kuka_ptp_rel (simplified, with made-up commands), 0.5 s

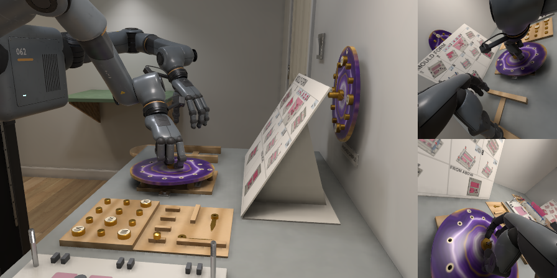R joints 109 38 -118 117 77 -80 153, 525 -79 29, 0 -2 -100, 59 -81 2, 10, tips 13 28 108, 25 64 110, 6 45 64, -14 42 57. L joints 67 87 -70 115 -89 43 -173, 507 156 101, -1 0 -100, -80 60 0, 82, tips 17 3 124, 28 -96 124, 6 -96 125, -17 -96 121. Torso joints 626. Base. Camera 765 -876 313, -17 95 -25, 98 18 0

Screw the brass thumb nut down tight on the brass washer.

R: PTP_REL {A1 -0.01, A2 -0.19, A3 0.07, A4 -0.13, A5 0.17, A6 -0.21, A7 0.24}
R: GRIP(18.4)
R: SET_thumb({thumb_x 3.0, thumb_y -4.2, thumb_z -0.1})
R: SET_index({index_x 1.2, index_y 7.9, index_z -0.7})
R: SET_middle({middle_x 0.0, middle_y -2.1, middle_z 7.5})
R: SET_ring({ring_x -0.1, ring_y -1.0, ring_z 5.1})
